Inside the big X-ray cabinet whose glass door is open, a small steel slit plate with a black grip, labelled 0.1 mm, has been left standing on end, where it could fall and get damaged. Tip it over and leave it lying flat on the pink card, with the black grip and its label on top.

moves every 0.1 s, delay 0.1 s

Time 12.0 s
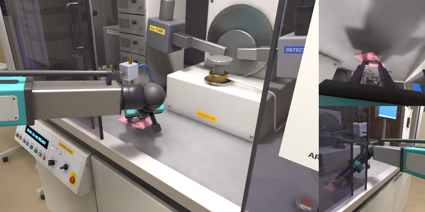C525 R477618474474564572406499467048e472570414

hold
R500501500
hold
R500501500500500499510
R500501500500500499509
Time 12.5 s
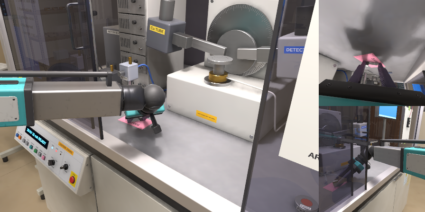C525 R478619474474564572406499467047e473571414

hold
hold
R500499500
R500495500
R500489500500500500519
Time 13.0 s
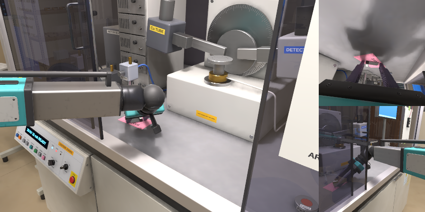C525 R478619474475564572406500467056e472571414

R500478499
R501467497500500500540
R503457492500500500540
R504452489500499500531
R505456488
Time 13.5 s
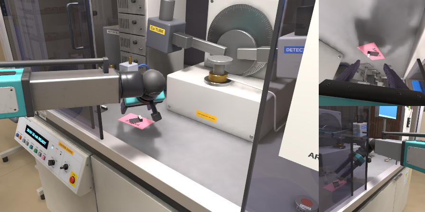C525 R478605472475564572406500467098e472559413

R504464489
R503475491
R502485494
R501493498
hold
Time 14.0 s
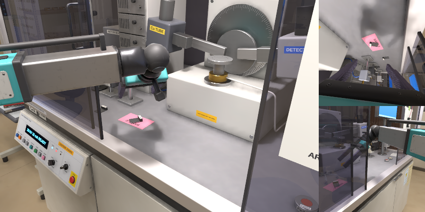C525 R480588467474565572406500466110e474544408

hold
hold
hold
hold
hold
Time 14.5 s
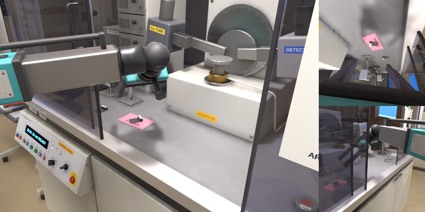C525 R480587467474564572406500466110e474544408

hold
hold
hold
hold
hold
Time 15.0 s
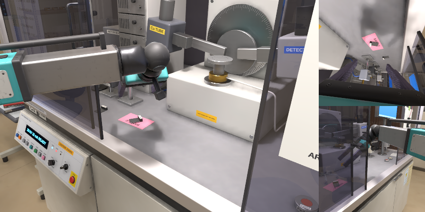C525 R480587467474564572406500466110e474544408

done
